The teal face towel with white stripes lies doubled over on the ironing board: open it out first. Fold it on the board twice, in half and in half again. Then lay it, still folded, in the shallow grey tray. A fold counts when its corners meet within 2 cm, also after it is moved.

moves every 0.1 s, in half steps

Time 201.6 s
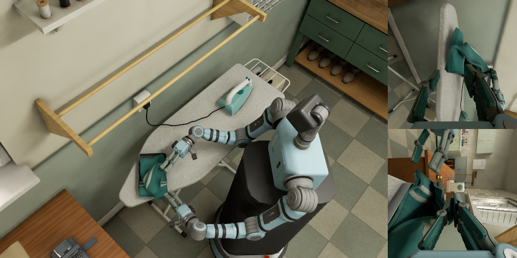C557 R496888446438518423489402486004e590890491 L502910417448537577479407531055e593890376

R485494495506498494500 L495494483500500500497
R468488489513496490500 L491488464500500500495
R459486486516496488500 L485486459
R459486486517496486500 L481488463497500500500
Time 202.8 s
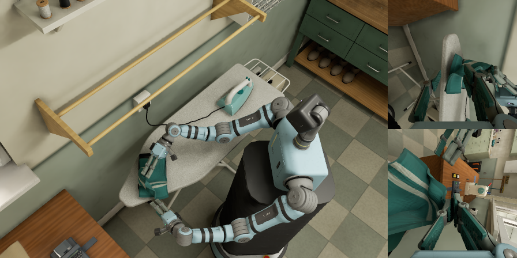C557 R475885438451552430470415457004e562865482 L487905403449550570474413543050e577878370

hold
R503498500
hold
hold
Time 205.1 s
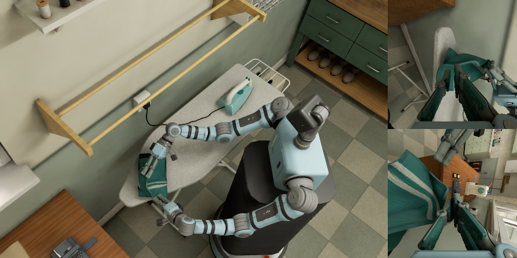C557 R475885438451553431469415457004e562865482 L489901413447550569474414543008e578880376

L498496532
L495498535
L491500534500500500492
L489500535
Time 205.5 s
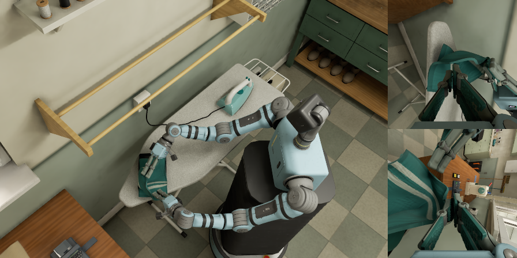C557 R475885438451553431469415457004e562865482 L487901420448550569474414543000e577880381

L488500534
L487500529
L485502519500496500500
L480504511500492503500
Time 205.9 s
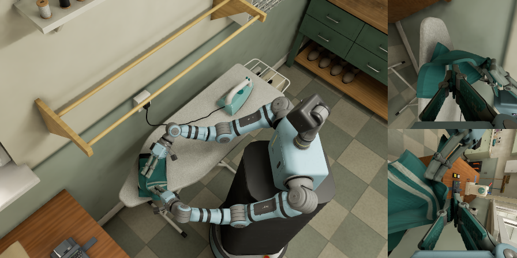C557 R475885438451553431469415457004e562865482 L484902425447550568473414543000e575878385

L476504504500490503500
L473506501497490503500
L475506499497490503500
L476508498499490501500
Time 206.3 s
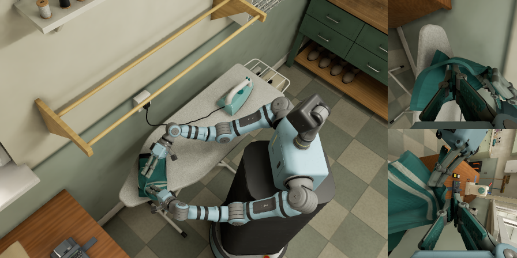C557 R475885438451553431469415457004e562865482 L479903426441550564472413542000e573875387

L477508497499490501500
L477508497499490501500
L480510497499490501500
L480510497499490501500
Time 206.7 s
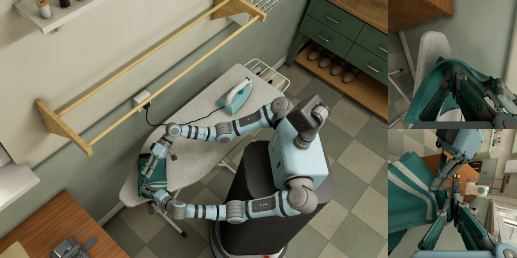C557 R475885438451553431469415457004e562865482 L475905425437550560470414540000e571873388

L480510497499492501500
L489508497500494500500
hold
hold
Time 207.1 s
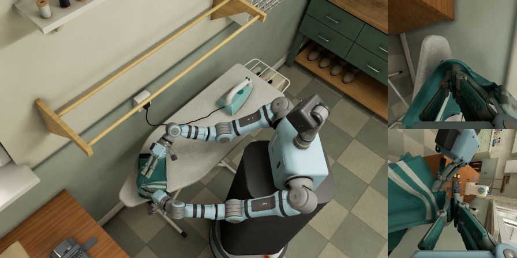C557 R475885438451553431469415457004e562865482 L472906425435550557469414539000e569871389

hold
hold
hold
hold
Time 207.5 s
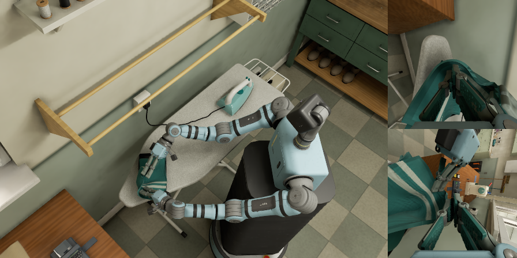C557 R475885438451553431469415457004e562865482 L472906425435550557469414539000e569871389

hold
hold
R510510502500496500500 L501498501501502501500
R518518502500494500500 L504498502
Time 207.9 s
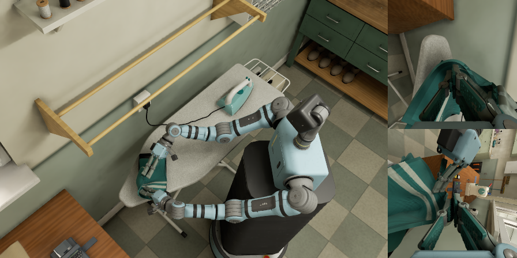C557 R475886438452553430470415456004e562865482 L472906425435549558469413539000e569871389

R524524502500492500500 L504500502501502501500
R524522502500490500500 L507500502501502501500
R523522501500490500500 L510500502503504503500
R520518500499492501500 L510500502503504503500
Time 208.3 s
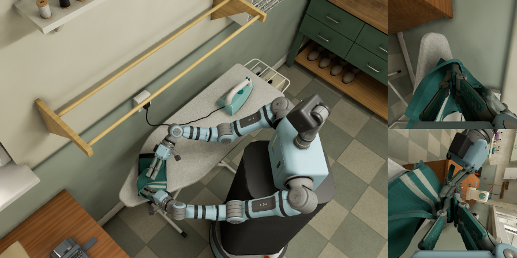C557 R480891438456553427473415455004e565869484 L474906425436547560471412538000e571873388

R518518499497492500500 L511500500504506504500
R518516499497492500500 L513500499506508503500
R517514498499490501500 L514500495506508503500
R516514496499490501500 L513502490504506502500
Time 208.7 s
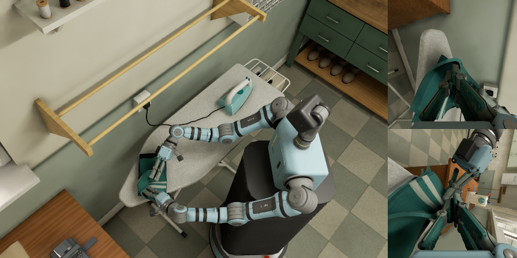C557 R484894438460551424477414454004e567871485 L476906424437544564475410537000e572874386

R516514493497492500500 L513500485504504502500
R516512493497492500500 L512500478504504502500
R516512493499492501500 L512500472
R514510492499494501500 L511500471503502500500
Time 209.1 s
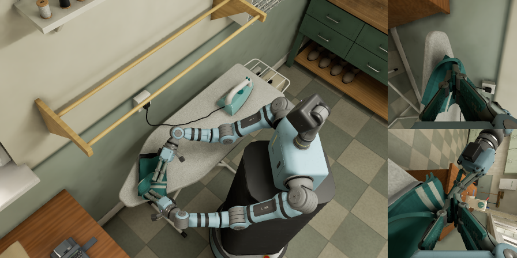C557 R487897437464550421480413455004e567872485 L479906420438542567477409535000e574876383

R513510490499494501500 L511500471
R513510490500494500500 L509500469504502502510
R513510490500494500500 L512500469503504500507
R513508490 L514502468501506499509
